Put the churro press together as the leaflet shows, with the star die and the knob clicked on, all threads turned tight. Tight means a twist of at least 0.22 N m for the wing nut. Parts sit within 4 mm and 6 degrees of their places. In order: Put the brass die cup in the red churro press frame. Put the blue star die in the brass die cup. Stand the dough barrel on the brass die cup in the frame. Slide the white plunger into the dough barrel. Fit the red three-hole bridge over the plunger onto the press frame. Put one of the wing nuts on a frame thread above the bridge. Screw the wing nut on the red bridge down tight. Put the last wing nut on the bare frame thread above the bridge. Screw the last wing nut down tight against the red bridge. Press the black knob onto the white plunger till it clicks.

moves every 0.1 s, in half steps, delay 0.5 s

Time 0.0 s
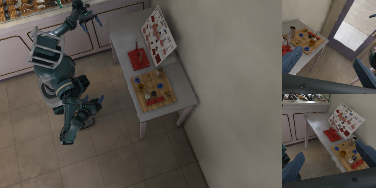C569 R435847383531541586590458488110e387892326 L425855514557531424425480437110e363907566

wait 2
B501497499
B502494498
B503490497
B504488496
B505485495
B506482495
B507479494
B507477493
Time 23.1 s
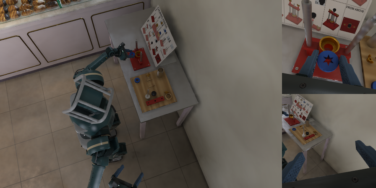C569 R496817272551541576584458466110e435862228 L492926505577558526534498406045e393909444

L525510508
L510514504
L503516500
L500510500
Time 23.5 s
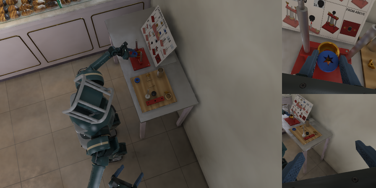C569 R496817272551541576584458466110e435862228 L500926508577558526534498406045e402911449

hold
hold
hold
L500500500500500500513
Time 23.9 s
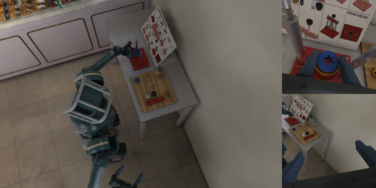C569 R496817272551541576584458466110e435862228 L505929510577558526533498406045e405911450

hold
hold
hold
hold
hold
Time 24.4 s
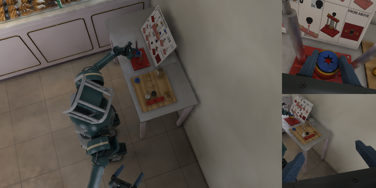C569 R496817272551541576584458466110e435862228 L505930510577558526533498406045e405911449

L484496494
L465494488
L452492482
L452492476500502500508
L471498464500504500500
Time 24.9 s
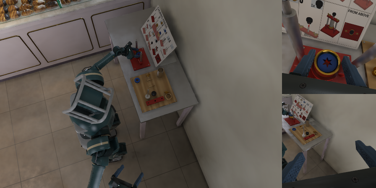C569 R496817272551541576584458466110e435862228 L505930510577558526533498406058e405911449

L494502447500506500500
L515506425500510500500
L528510407500514500500
L537512400500516500500
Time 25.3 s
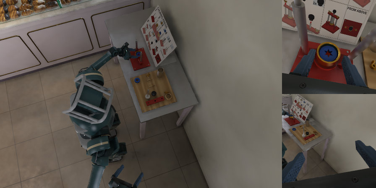C569 R496817272551541576584458466110e435862228 L497928506577558526533498406058e397910445

L545512401500516500500
L561514412500518500500e534522482
L578514430500520500500e555522498
L592514456500518500500
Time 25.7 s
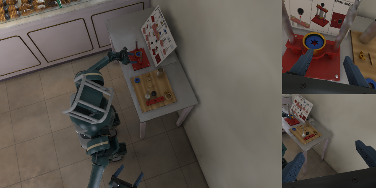C569 R496817272551541576584458466110e435862228 L498929491579558521527498404066e394912439

L599514475500516500500
L601514488500516500500
L593512494500514500500
L574508498500512500500
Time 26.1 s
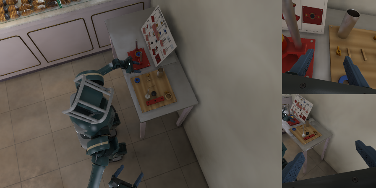C569 R496817272551541576584458466110e435862228 L511932473581558511514499401066e400916435

L548504500500508500500
L523502501
hold
hold
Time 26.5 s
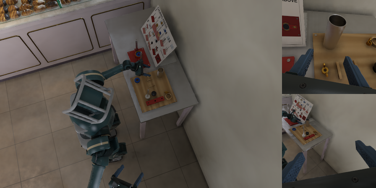C569 R496817272551541576584458466110e435862228 L535935469582558500501499400066e418918441

hold
hold
L518506500
L538512499
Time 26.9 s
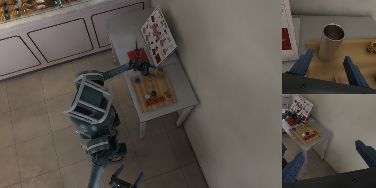C569 R496817272551541576584458466110e435862228 L539935469582558498499499400066e424917444

L547512498
L544512499
L537510500
L530510499
hold
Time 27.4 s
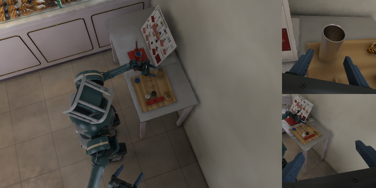C569 R496817272551541576584458466110e435862228 L543936469582558498499499400066e428917444

L506500500
hold
L500500500500500500471
hold
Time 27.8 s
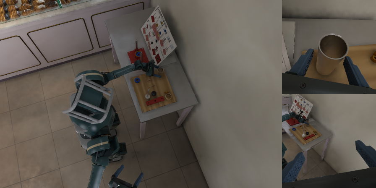C569 R496817272551541576584458466110e435862228 L551939468582558498498499400066e435916444

hold
hold
hold
hold
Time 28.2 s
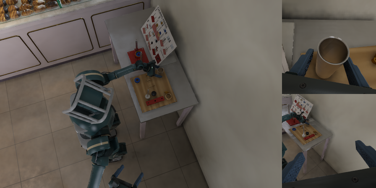C569 R496817272551541576584458466110e435862228 L552939468582558498498499400055e436916444

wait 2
L500484500
L500464500500498500500e504500498
L499440502500496500500e507500498
L490430502500494500500
L469442502501492498500
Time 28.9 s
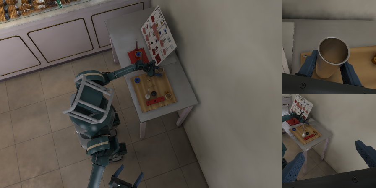C569 R496817272551541576584458466110e435862228 L552939468582558498498499400047e436916444

L445462502500490497500
L419478504498490499500
L404484503500488500500
L397486505500488500500e412508476
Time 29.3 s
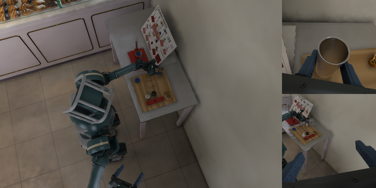C569 R496817272551541576584458466110e435862228 L551928468581558500501499400047e437916444

L397486508500488500500
L401486519500488500500
L406488534500488500500
L414486555500488500500
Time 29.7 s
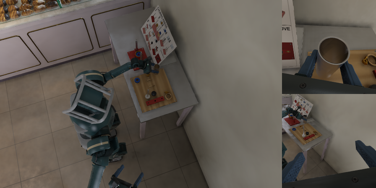C569 R496817272551541576584458466110e435862228 L535923470581558507509499400047e423918442

L427486571500488500500
L439486585500488500500
L446486591500488500500
L453486589501488498500
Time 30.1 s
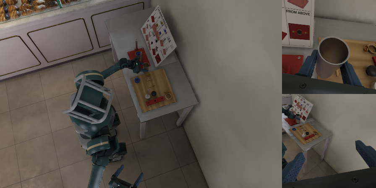C569 R496817272551541576584458466110e435862228 L516920473581558514518498402047e405917438

L457488582501488498500
L467490562500492500500
L477492541500494500500
L489496522
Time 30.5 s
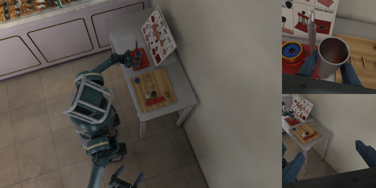C569 R496817272551541576584458466110e435862228 L499917491579558521527498404047e397912442

hold
hold
hold
L517500505
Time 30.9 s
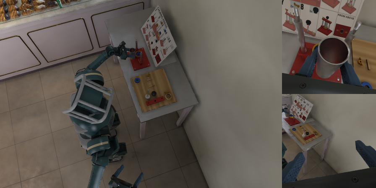C569 R496817272551541576584458466110e435862228 L493916504578558525533498405047e395909446

L538500512
L554500518
L558500519502500501500e553502528
L549502517
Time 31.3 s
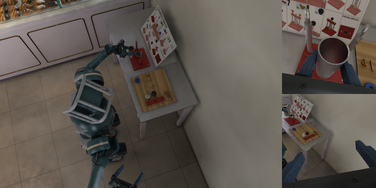C569 R496817272551541576584458466110e435862228 L492916505577558526534498406047e395909446

L532506512
L514510505
L504512501
L501518498
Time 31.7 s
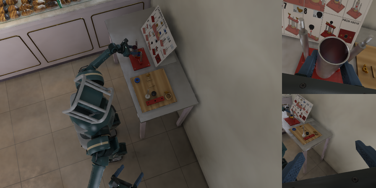C569 R496817272551541576584458466110e435862228 L503916509577558526533499406047e403910451

L498518499
L498510499
hold
L500502500
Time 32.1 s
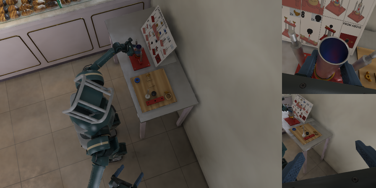C569 R496817272551541576584458466110e435862228 L507918510577558527533499406047e407910453

hold
L500502500500500500513
hold
hold
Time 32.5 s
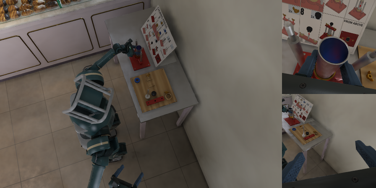C569 R496817272551541576584458466110e435862228 L507920510577558527533499406047e407910452

hold
hold
hold
L484498494
L465494488
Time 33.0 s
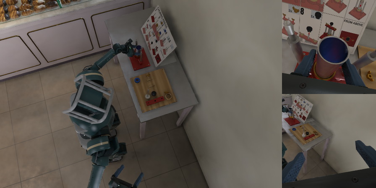C569 R496817272551541576584458466110e435862228 L507921510577558527533499406060e407910452

L454492483
L449492482
L449494479500506500500
L455494476500512500485
L474496463499516502500
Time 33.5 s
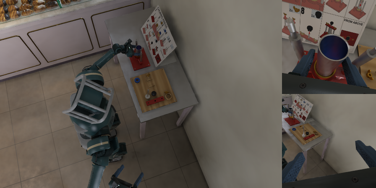C569 R496817272551541576584458466110e435862228 L502920509577558527534499406060e404910450

L497496449499520502500
L518492428499526502500
L530488412500530500500
L535486400502534501500
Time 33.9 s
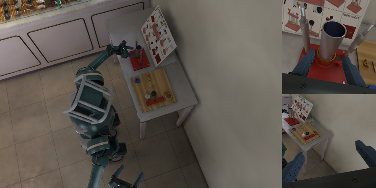C569 R496817272551541576584458466110e435862228 L491919504579558523529499404053e394909446

L534488394500536503500e506500508
L534488394499536502500
L534486397499536502500
L533486396499536502500
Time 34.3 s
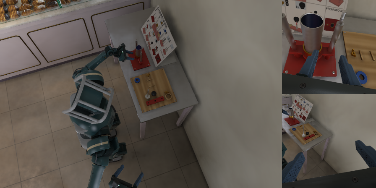C569 R496817272551541576584458466110e435862228 L495917490581558510513499401045e391908445

L534486394502536501500
L534486394500536500500
L533488396499536502500e545504521
L530488399499534502500e552506519
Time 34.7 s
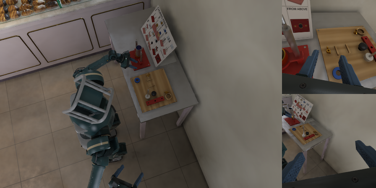C569 R496817272551541576584458466110e435862228 L503913466579559486483499401045e393907448

L528490402502534501500e558506519
L522504421502532501500
L516518442499530502500
L508530467499522502500
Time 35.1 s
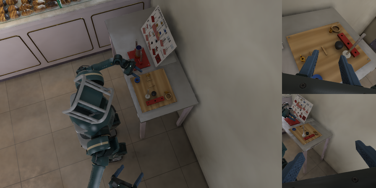C569 R496817272551541576584458466110e435862228 L510911446574560469462499408045e400907453

L502532486500516500500
L498520496
L500508500
hold
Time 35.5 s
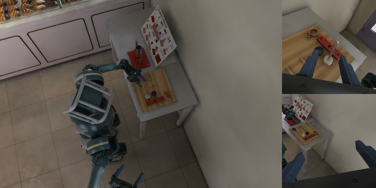C569 R496817272551541576584458466110e435862228 L515911429564561453441500419045e411908456

hold
L513504488
L528510477
L536514471
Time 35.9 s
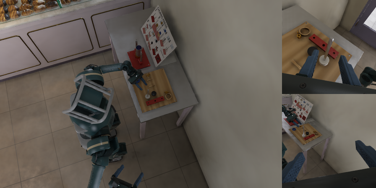C569 R496817272551541576584458466110e435862228 L515916427560561448435500424045e411909456

L534514471
L527512476
L521508482
L514504491
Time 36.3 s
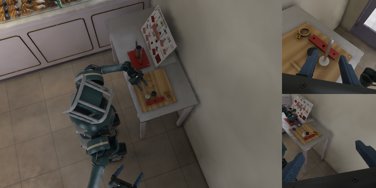C569 R496817272551541576584458466110e435862228 L518917424560561448435500424045e414910455

hold
hold
L499500502500502500460
L500500500500502500460
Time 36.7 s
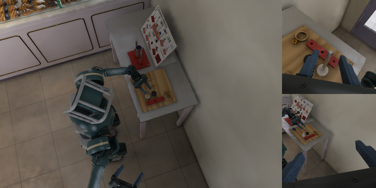C569 R496817272551541576584458466110e435862228 L524919419560561448435500424045e420912453

L500500500500500500460
L498500499500500500464
hold
hold
